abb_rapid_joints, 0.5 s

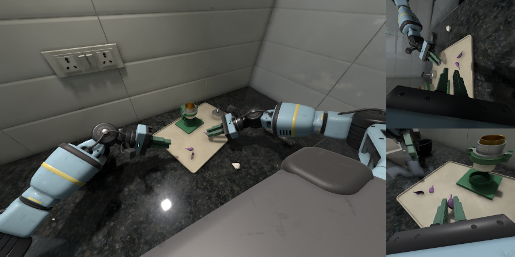R joints 80 73 -81 97 -33 32 -91, 520 -306 51, 44 76 -48, 89 -45 10, 14. L joints 81 14 -64 75 -71 61 -150, 509 -95 98, -21 -86 -46, 4 46 -88, 13. Torso joints 441. Base. Head -27 45. Camera 167 -37 515, 63 -32 -71, -46 -89 0
T_ROB_R: MoveAbsJ [79.6,72.9,-81.5,96.9,-33.1,31.8,-91.4], vmax, fine, tool0;
T_ROB_R: g_MoveTo 14.3;
T_ROB_L: MoveAbsJ [81.0,14.3,-63.7,74.8,-71.0,61.1,-149.9], vmax, fine, tool0;
T_ROB_L: g_MoveTo 13.0;
Set_torso [440.6];
Set_base [0.0,0.0,0.0];
Set_head [-27.1,45.0];

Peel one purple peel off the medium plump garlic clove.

T_ROB_R: MoveAbsJ [71.7,69.7,-74.6,92.9,-16.8,45.2,-120.3], vmax, fine, tool0;
T_ROB_R: g_MoveTo 12.5;
T_ROB_L: MoveAbsJ [82.4,1.6,-66.7,65.8,-76.0,53.7,-145.6], vmax, fine, tool0;
